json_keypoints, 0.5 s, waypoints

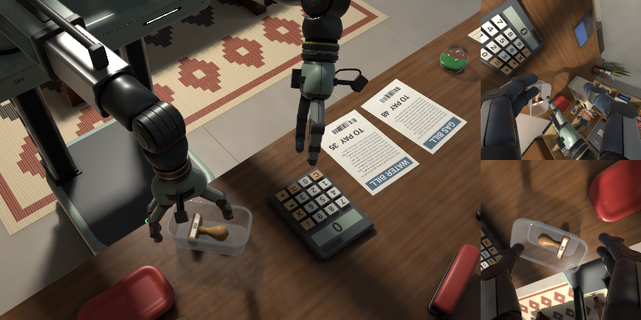R 625 -99 103, 12 4 -99, -43 -90 -9, 115, tips 0 -67 146, 12 65 147, -12 65 147. L 702 104 233, 44 -45 -77, 60 -50 63, 70, tips 0 44 146, 12 -43 146, -12 -43 147. Camera 1029 -300 859, -48 38 -79, 62 78 -1
{"right": {"points": [609.9, -104.5, 222.2, 654.0, -38.7, 109.5, 595.2, -160.0, 96.9], "thumb": [0.0, -67.1, 145.6], "index": [11.5, 65.3, 146.8], "middle": [-11.5, 65.4, 146.8]}, "left": {"points": [649.2, 157.9, 325.9, 729.2, 81.4, 261.3, 675.5, 126.0, 204.6], "thumb": [0.0, 44.1, 145.9], "index": [11.5, -42.8, 146.4], "middle": [-11.5, -42.9, 147.0]}}

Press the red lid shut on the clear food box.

{"right": {"points": [604.6, -183.7, 226.1, 620.2, -90.9, 125.5, 643.4, -221.9, 99.5], "thumb": [0.0, -66.5, 145.6], "index": [11.5, 65.7, 146.7], "middle": [-11.5, 65.8, 146.7]}, "left": {"thumb": [0.0, 44.4, 145.9], "index": [11.5, -42.6, 147.1], "middle": [-11.5, -43.3, 147.0]}}
